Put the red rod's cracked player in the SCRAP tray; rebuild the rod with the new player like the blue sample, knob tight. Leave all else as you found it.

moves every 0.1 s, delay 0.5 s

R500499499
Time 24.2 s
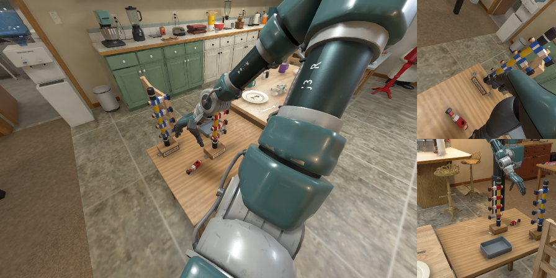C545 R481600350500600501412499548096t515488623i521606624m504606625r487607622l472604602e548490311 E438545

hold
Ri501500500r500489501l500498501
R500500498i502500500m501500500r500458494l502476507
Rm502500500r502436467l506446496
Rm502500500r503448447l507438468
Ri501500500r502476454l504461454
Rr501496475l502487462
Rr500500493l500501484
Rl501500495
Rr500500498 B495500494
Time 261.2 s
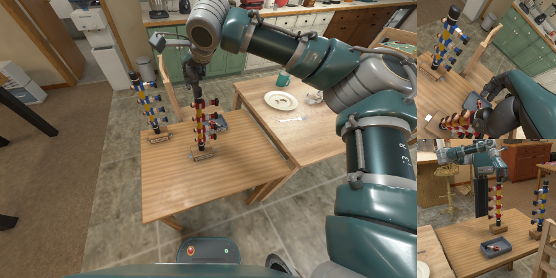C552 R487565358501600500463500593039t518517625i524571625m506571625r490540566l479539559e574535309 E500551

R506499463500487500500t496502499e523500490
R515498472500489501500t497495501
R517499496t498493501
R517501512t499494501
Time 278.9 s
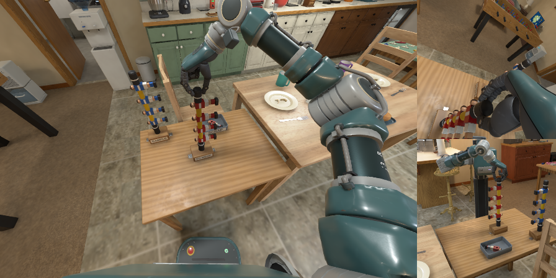C552 R490565355500600499400500508021t511524624i524559625m507562626r490540561l479539556e575547311 E500551

R501500501500524499500t514521495
R501501501500523499500e504488496
R501500501501515500500t516520495m498484493r499501499l500501499
R501500501501507500500
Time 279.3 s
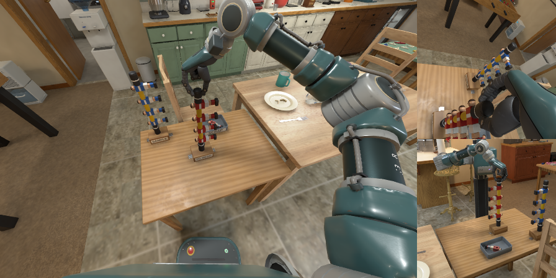C552 R490566355499600500408500539020t508525623i524557624m508563626r490540558l479540553e580545308 E500551

Rt517520494m498483492r499502499
R501500501500502499500
Rt518520494
R499500499500500500500
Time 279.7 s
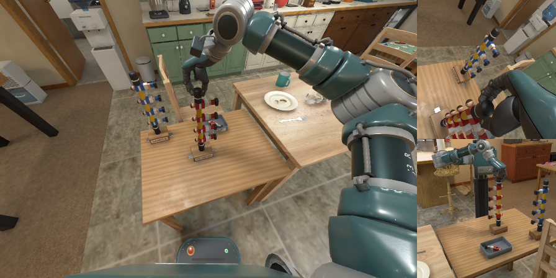C552 R490566356499600500422499563019t508526623i525557624m507563626r490541557l478541552e582541307 E500551

hold
hold
hold
R499499499500500500500i497492497
hold
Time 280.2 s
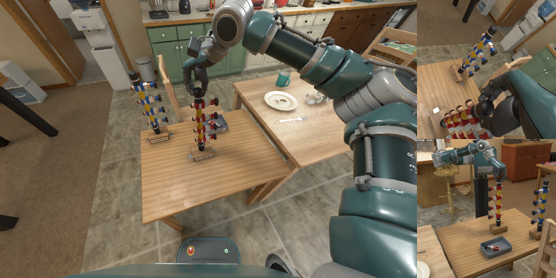C552 R490566356499600500423499563019t509526623i525558624m505563626r490542556l478541551e582541307 E500551

hold
hold
Rt515520494m500485493
R499500500500502499500t508509498i498496499m500492497
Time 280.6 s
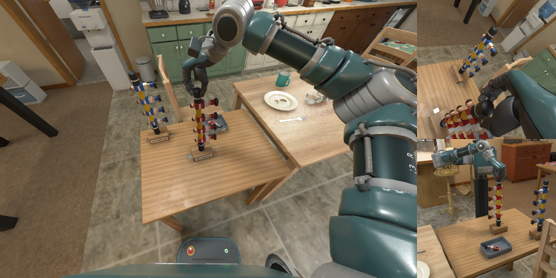C552 R490566355499600500421499562019t510526623i525558624m505563626r490543556l478541551e581541307 E500551

R500500501t500499500i500501500m500499500
R500500501500503499500m500501500
R501498501500504499500t500499500i500502500m500502500
R501489500t501499500i500502500m500502500
R500477499t501497500i500502500m500503500
R501467498t503492500i500512499m500510499r500498503l500499503
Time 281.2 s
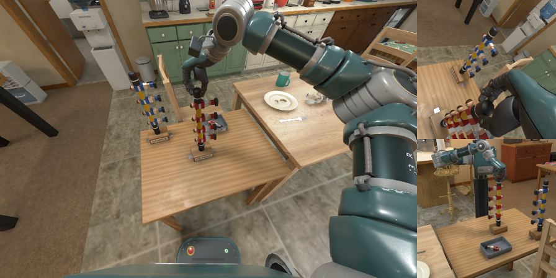C552 R490566355499600500421500562021t509525623i525558624m505563626r490543556l478541551e581541307 E500551

R506463498t504488500i499519499m501514499r500498506
R518467499t504485501i499521501m501518500r500498506l501498506
R530474500t503483501i499519501m501518500r500500503e516492489
R541483500t502483501i499517501m500518500r500500502l500500503e524497485
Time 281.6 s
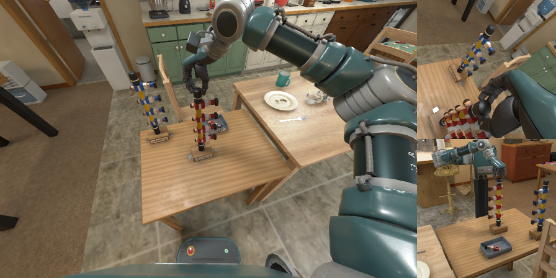C552 R491563356500600500424500564026t509523624i525563625m505565626r490543556l478541551e581540306 E500551

R546489499t501488500i499512500m500513500r500500502l500500502e528504483
R547492499t500495500e527507483
R543493500r500500502e524505483
R535494500i500501500r500500502l501500501
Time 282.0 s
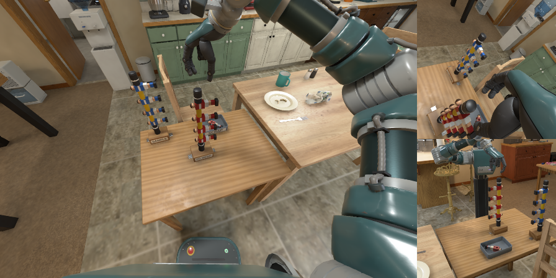C552 R496549356500600500424500565057t514510624i524582625m506582626r490540562l478540556e581534305 E500551

R525496499
R513498499
hold
hold
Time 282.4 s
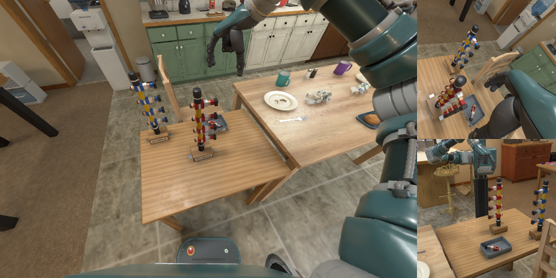C552 R517544356500600500424500565086t515496625i523597626m506597626r490540564l478539559e593535297 E500551

hold
hold
R499499498
hold
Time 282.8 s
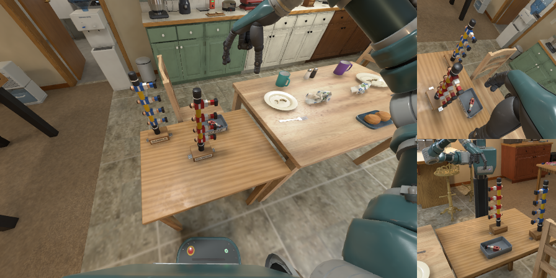C552 R524543356500600500424500565086t514496625i523598626m506597626r490540566l479539559e596535295 E500551

hold
hold
hold
hold
